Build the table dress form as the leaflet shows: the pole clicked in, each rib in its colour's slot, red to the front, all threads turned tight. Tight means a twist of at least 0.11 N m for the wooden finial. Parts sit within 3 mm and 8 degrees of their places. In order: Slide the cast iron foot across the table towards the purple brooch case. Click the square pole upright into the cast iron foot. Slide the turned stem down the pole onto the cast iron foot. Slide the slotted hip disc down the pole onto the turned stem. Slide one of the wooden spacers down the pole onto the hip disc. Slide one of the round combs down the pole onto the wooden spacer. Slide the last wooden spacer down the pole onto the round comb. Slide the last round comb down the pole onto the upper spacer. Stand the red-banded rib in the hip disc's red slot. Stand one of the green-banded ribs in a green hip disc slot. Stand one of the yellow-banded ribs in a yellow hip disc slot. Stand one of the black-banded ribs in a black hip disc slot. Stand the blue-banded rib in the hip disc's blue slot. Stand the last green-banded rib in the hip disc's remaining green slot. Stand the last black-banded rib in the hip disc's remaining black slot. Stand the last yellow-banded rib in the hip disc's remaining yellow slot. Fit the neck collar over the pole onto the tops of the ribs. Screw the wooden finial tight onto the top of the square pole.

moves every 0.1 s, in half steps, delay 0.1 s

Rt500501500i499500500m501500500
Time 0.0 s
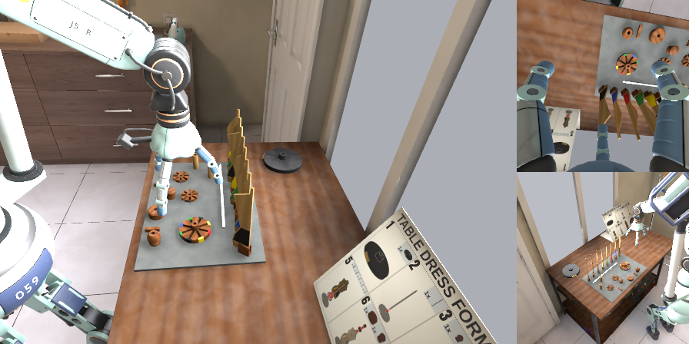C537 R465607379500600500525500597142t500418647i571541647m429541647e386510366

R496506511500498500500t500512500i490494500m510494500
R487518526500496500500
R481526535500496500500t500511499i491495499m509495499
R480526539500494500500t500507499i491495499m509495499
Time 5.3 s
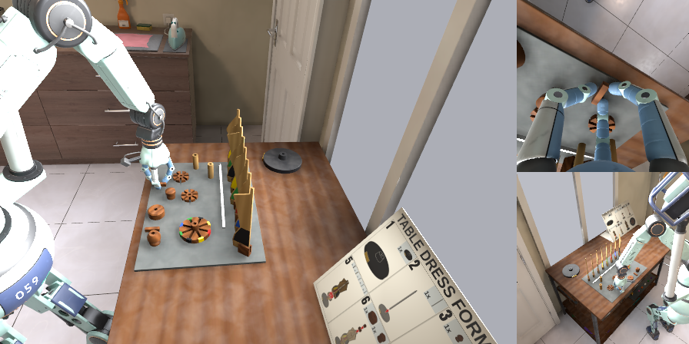C537 R428671455500600500487500599017t500484647i514508647m486508647e405535413

R500500500t500505500i500500499m501499500
Rt500510495i487492493m513492493
Rt500519489i476485483m524485483
Rt500526482i469480474m531480473
Rt500526482i477482479m523482478
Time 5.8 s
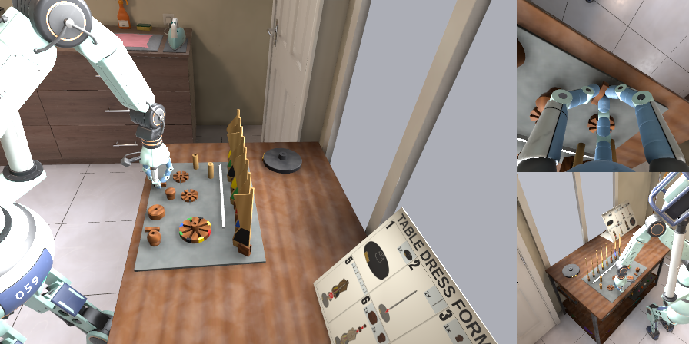C537 R428671455500600500487500599005t500486646i506507644m494507644e405535414

Rt500527482i478482480m523482479
Ri478481481m522481480
Rt500526483
hold
Ri479480480m522480480
hold
R500496500
Ri480479480m521480479
hold
Rt500527482m520479480
hold
R498498502i481479481
R493498503
R485496505i482479482m519479481
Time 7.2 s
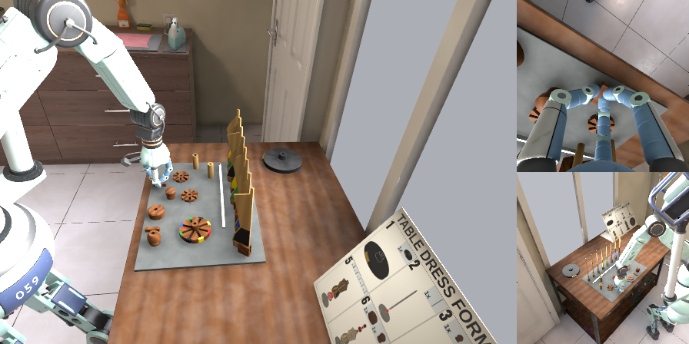C537 R428671455500600500487500599004t500486646i505505644m494505644e405535414

R476496507
R474498509t500529481i483480483m519480481
R476498509
R478498508
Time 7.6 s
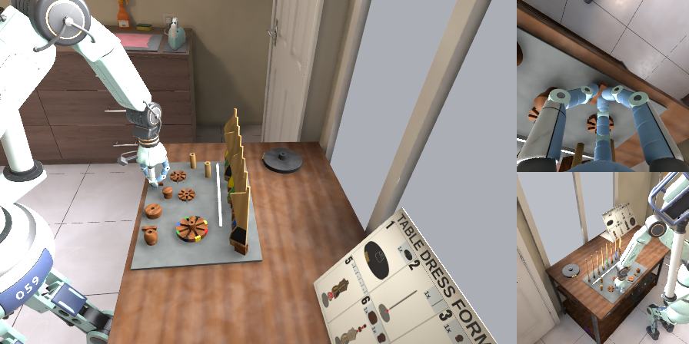C537 R424671457500600500487500599004t500485646i505504644m494504644e403535415

R480498508t500530480i484480483m518480482
R482498507
R482498507i485480484m517480482
R485498505
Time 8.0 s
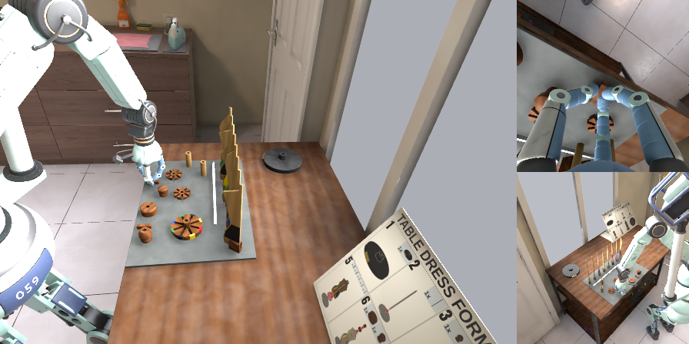C537 R421671458500600500487500599004t500485646i505504644m494504644e402535416

hold
Ri486479485m517480483
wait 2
Rt500517492i492492494m510491493
Rt500501500i499500500m501500500
Rt500498500i502501500m498501500
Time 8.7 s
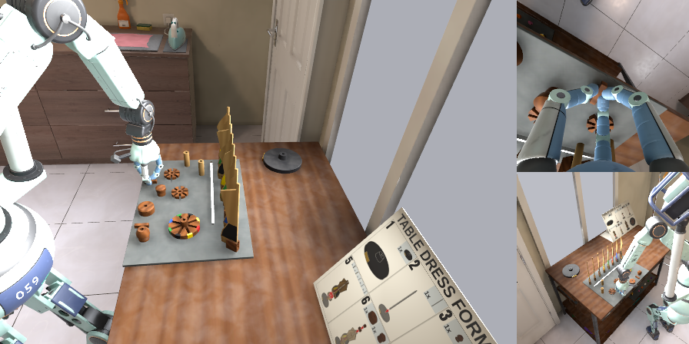C537 R419671459500600500486500599004t500485646i505504644m494504644e401534416

Rt500496500i503502500m497502500
Rt500494499i509504500m492504500
Rt500494499i510504501m492504501
Rt500497500i509504502m492504502
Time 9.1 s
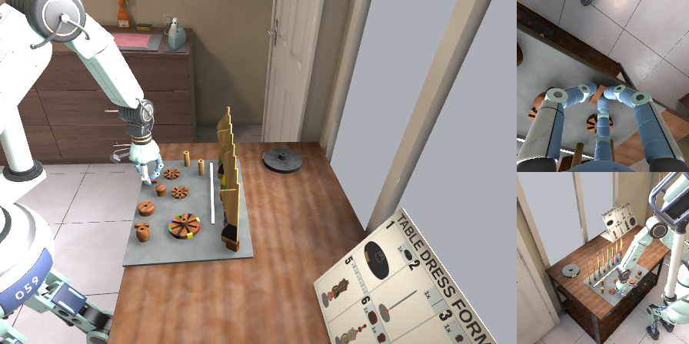C537 R419671459500600500487500599013t500480647i508507644m490507645e401534416

Rt500501500i506502502
Rm497501501
hold
hold
